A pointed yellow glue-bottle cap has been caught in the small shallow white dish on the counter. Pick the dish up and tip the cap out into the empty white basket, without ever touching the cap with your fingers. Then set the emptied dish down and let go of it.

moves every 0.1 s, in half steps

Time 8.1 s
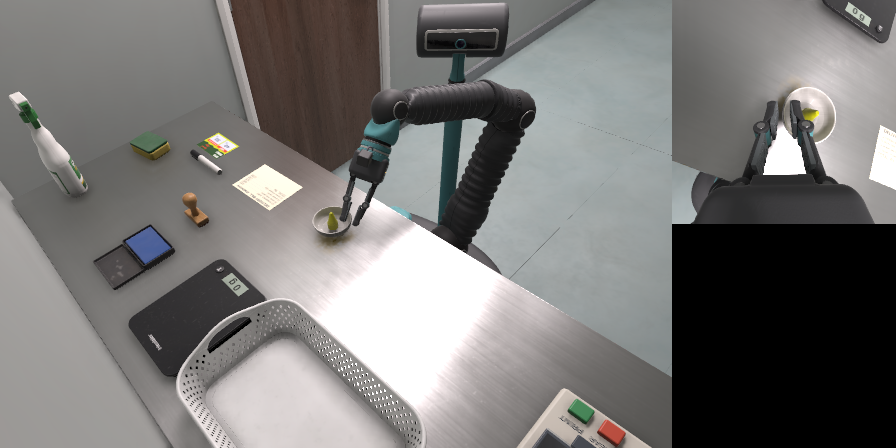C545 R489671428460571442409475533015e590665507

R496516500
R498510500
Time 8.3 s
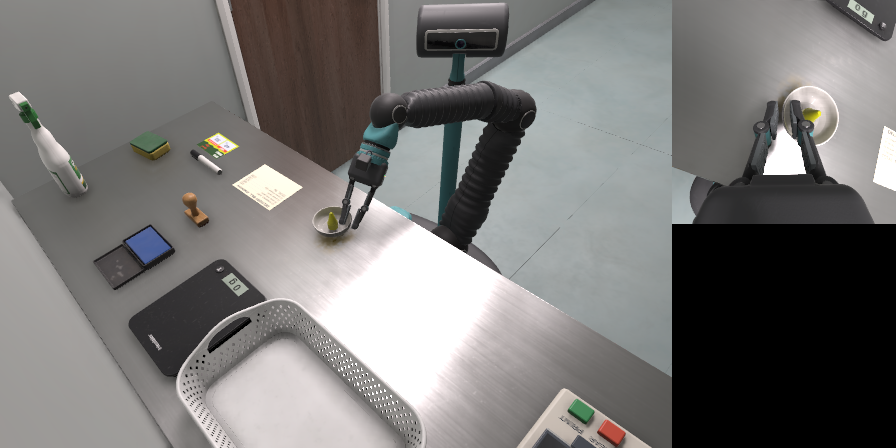C545 R489673428460571442409475533015e590665507

hold
hold
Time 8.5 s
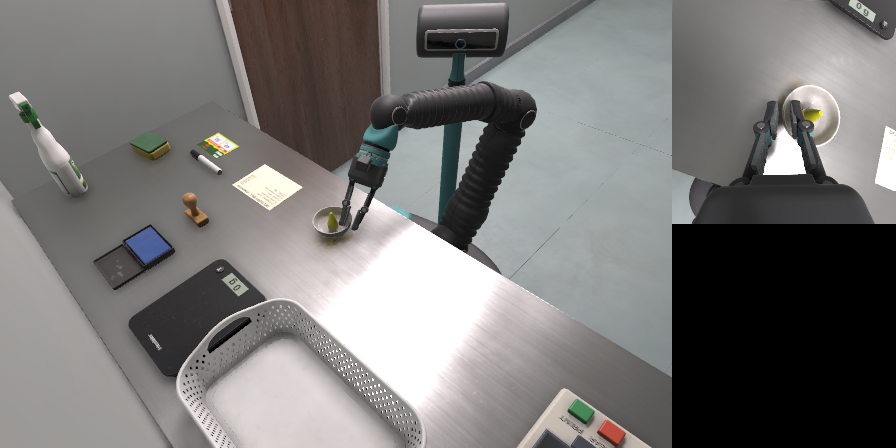C545 R489673427460571442409475533015e590665507

hold
R500500500500500500485
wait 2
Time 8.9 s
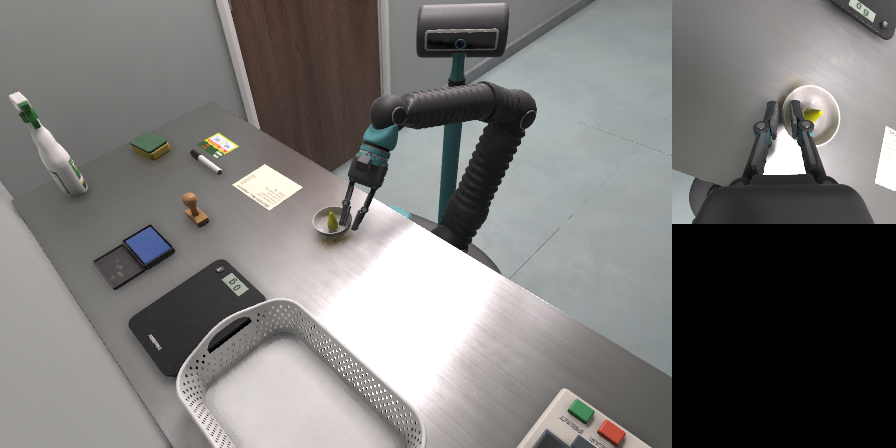C545 R489673428460571442409475533013e590665507

hold
hold
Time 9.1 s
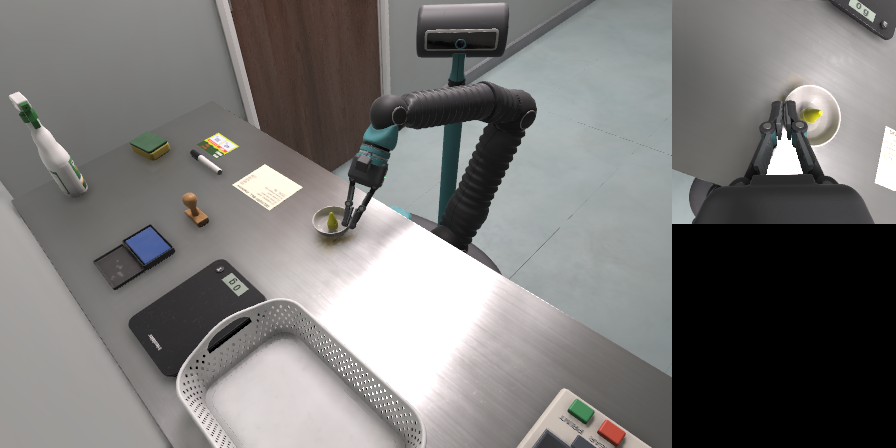C545 R489673428460571442409475533003e590665507

hold
R500490500
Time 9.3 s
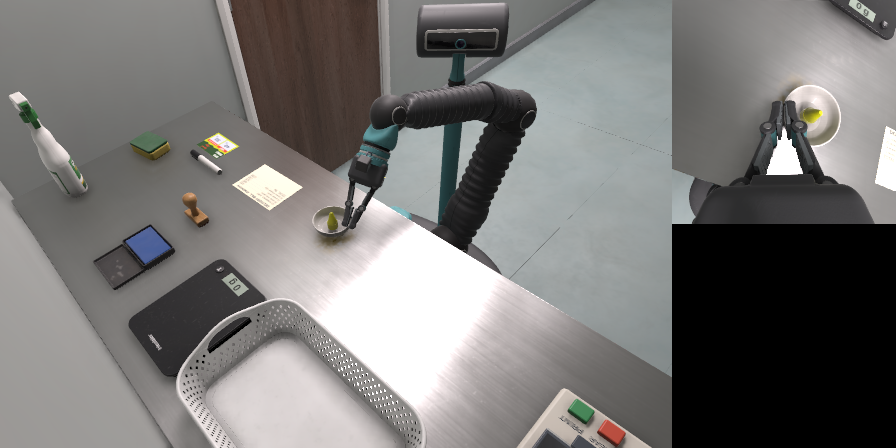C545 R489673428460571442409475533003e590665507

R498472498498500498500
R496452490496500494500
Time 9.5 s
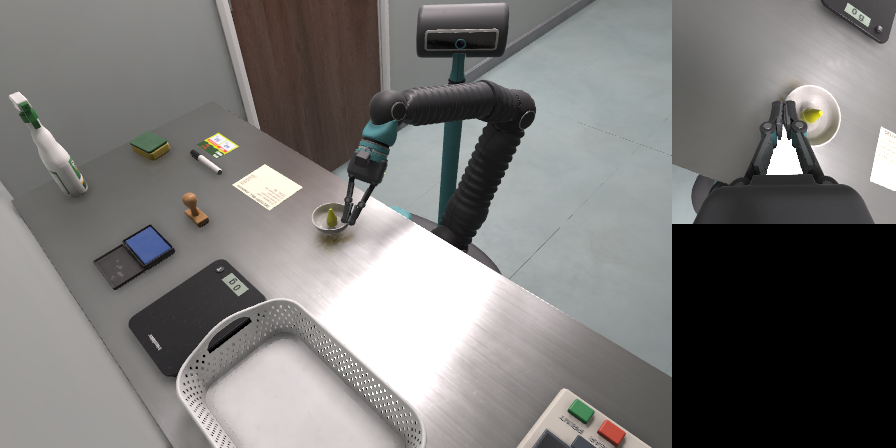C545 R489669427461571441409476533003e590665506

R496436478492500490500
R494424462490498488500
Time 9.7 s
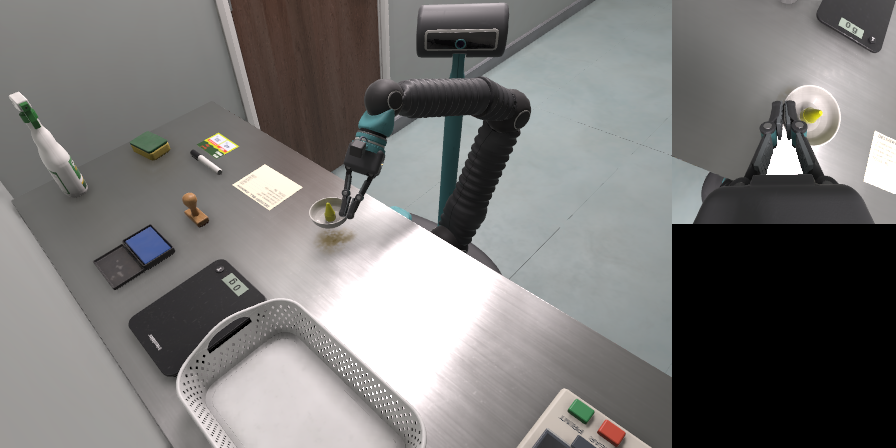C545 R488662424463570439408481534003e586663504

R490420444490496488500
R486426428492494490500
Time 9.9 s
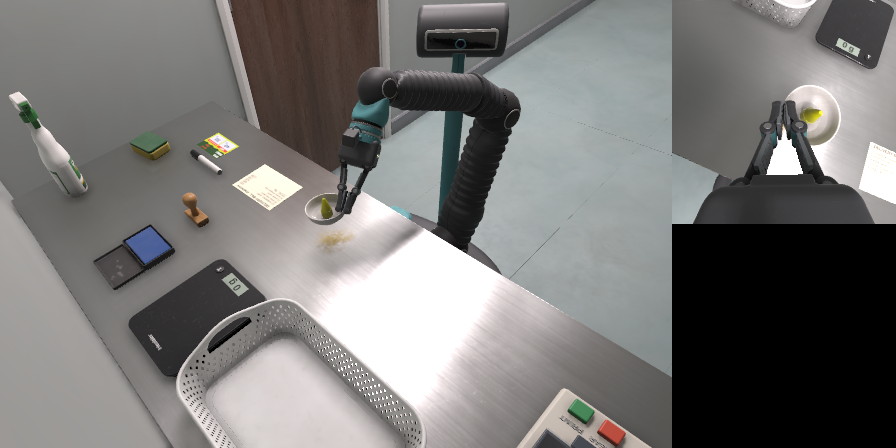C545 R487653418468570437407486533003e579660501

R486434416494494496500
R486444408496492500500
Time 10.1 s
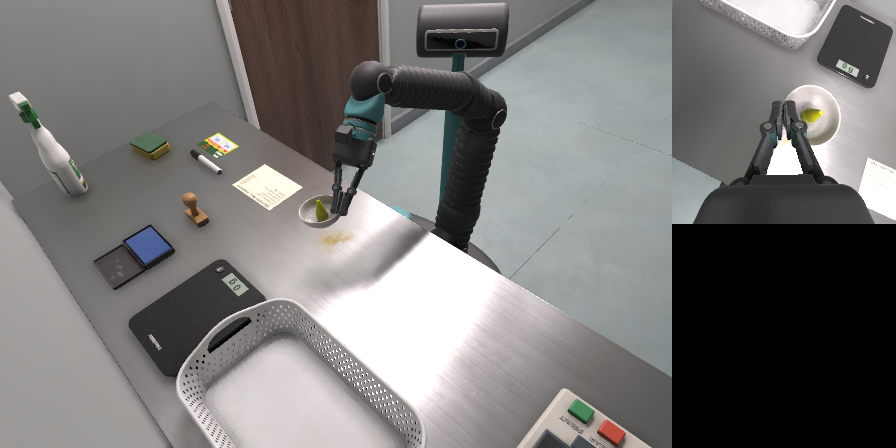C545 R486646409470570435406488531003e570658497

R486454404498492500500
R486462400498492500500
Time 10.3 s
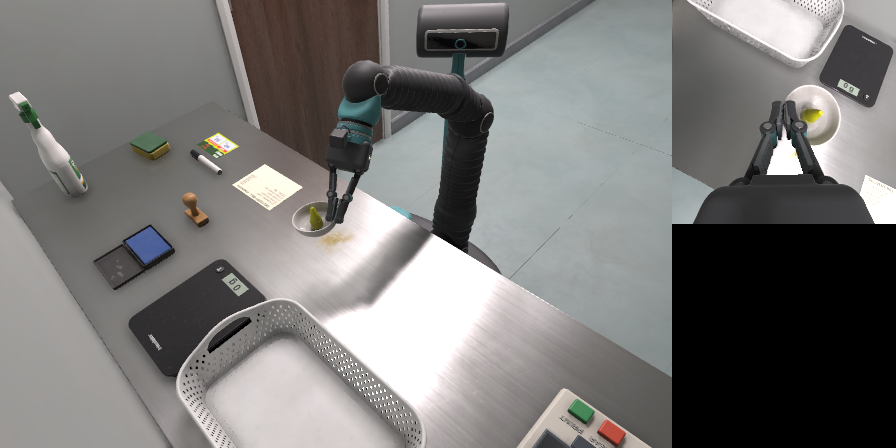C545 R484642398472570434405488528003e561656492

R487470396498492500500
R485480394498492500500
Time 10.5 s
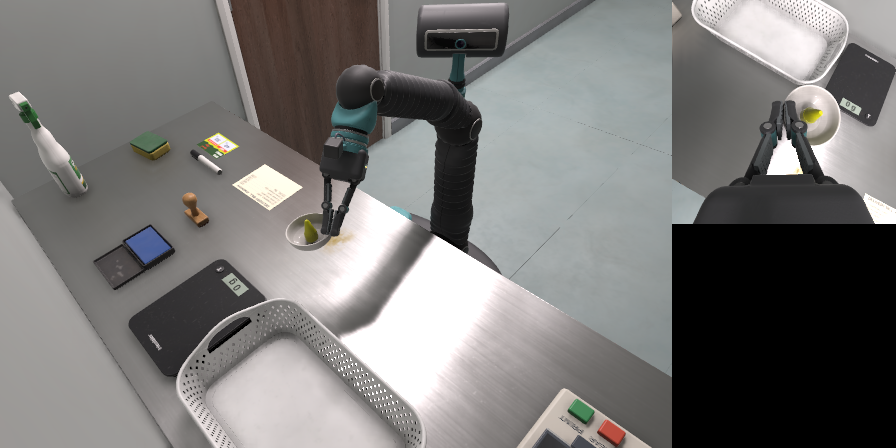C545 R483639387474570434404488525003e552656485

R485488394498492500500
R485496394496492500500
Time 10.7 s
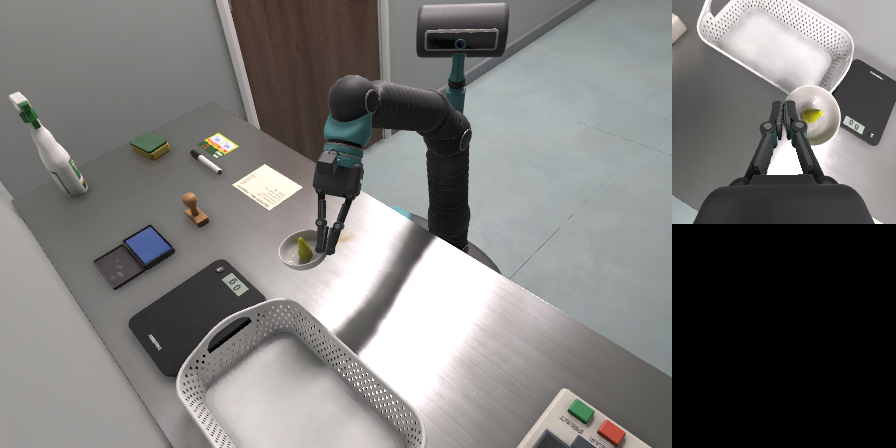C545 R481638376476570433403488523003e545656476

R487506394494492496500
R487518396494492492500
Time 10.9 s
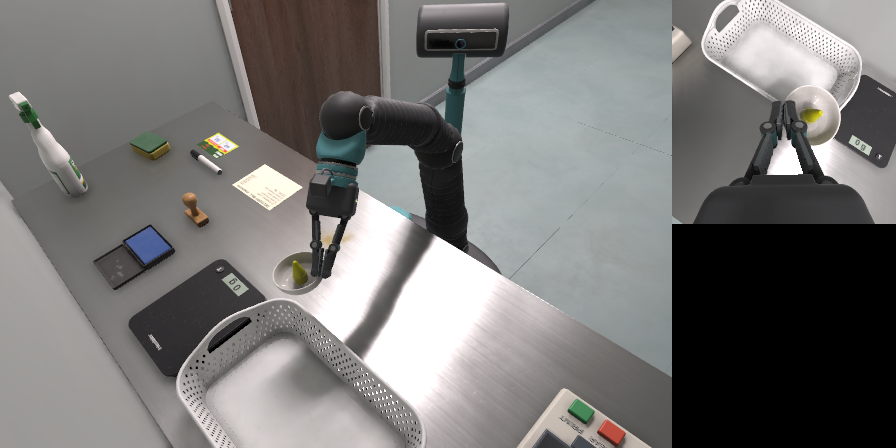C545 R480639364479569431402491520003e539658467

R489528398494492492500
R488542402494492492500
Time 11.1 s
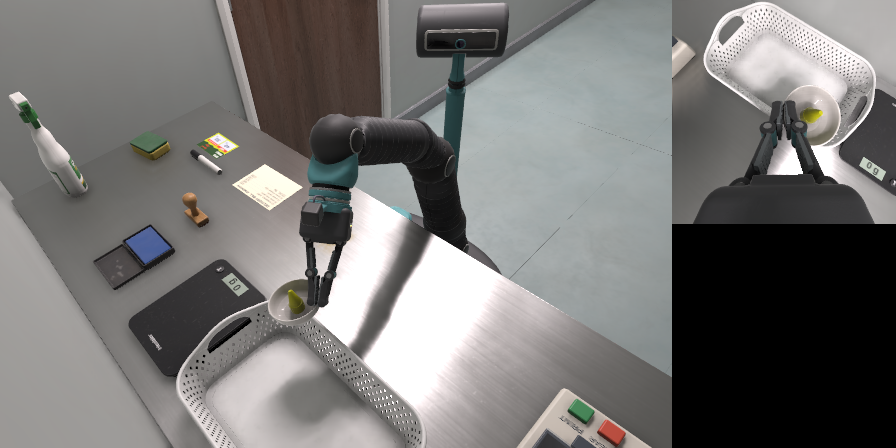C545 R479643353483569429402494517003e534661459

R490554410492494492500
R492562426494496492500
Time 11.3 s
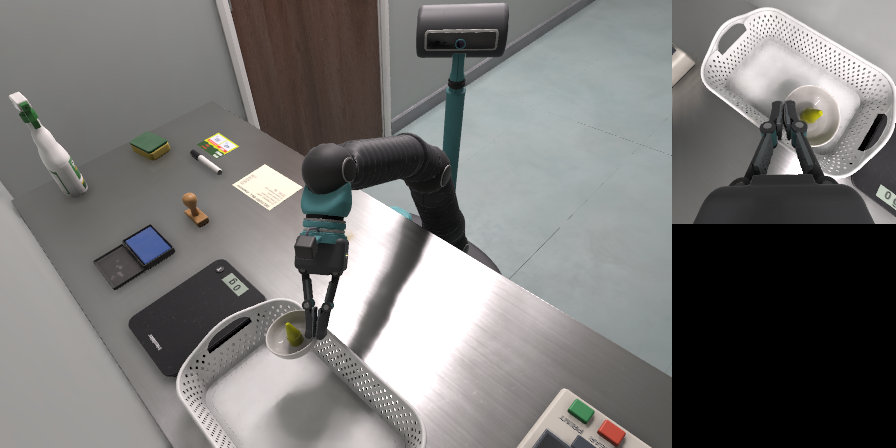C545 R478649344487568428401498515003e531663453

R498560446
R500546466498498498500
